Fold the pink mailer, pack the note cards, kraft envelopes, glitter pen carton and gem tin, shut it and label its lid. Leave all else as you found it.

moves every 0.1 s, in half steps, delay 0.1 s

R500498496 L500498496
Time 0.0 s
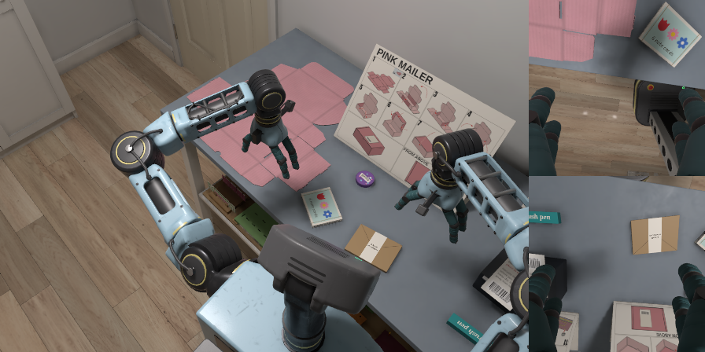C553 R583735400500600500424500565112t519434631i519566631m481566631r481434631e599676325 L496743450500600500576500436112t519566631i519434631m481434631r481566631e428704418

R500494496 L500492496
R500480498e500484502 L500478496e502480502
R500462498e500464502 L500460498e502460502
R500446496e500448502 L500446498e502446502
R500442496e500444502 L500444498e502440500
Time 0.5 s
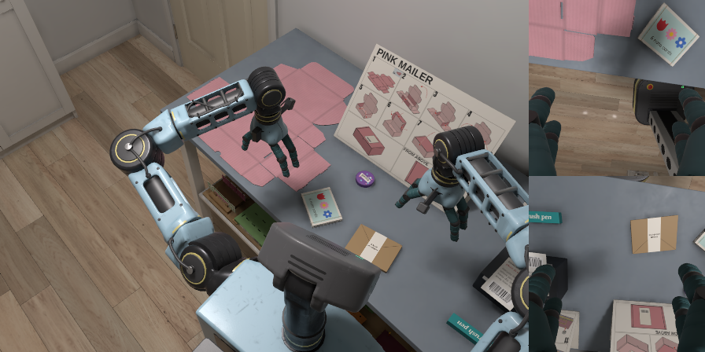C553 R583732400500600500424500565112t519434631i519566631m481566631r481434631e599673325 L496740450500600499576499436112t519566631i519434631m481434631r481566631e428701418

R500450496e500450502 L500450496e502446500
R500466498e500466502 L500466496e502462500
hold
hold
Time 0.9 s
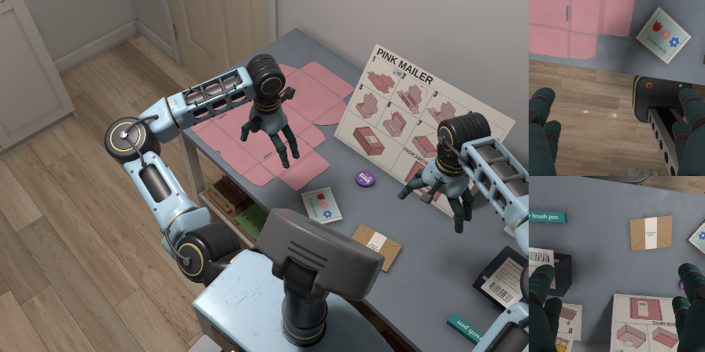C553 R583724400500600500424500565112t519434631i519566631m481566631r481434631e599664325 L496732450500600499576500436112t519566631i519434631m481434631r481566631e428692418

L500496498
R500498496
hold
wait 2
R492502496500498504500
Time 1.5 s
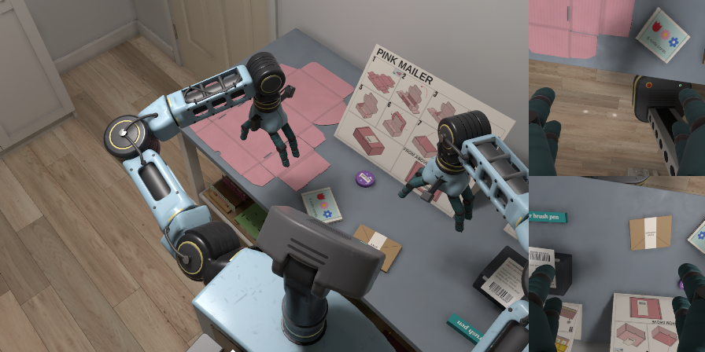C553 R583723400500600500424500565112t519434631i519566631m481566631r481434631e599664325 L496731450500600499576499436112t519566631i519434631m481434631r481566631e428692418

R476510496500492514500
R454518495500482530500
R428524493501474546500e524532506
R402522488503466564500e532544507
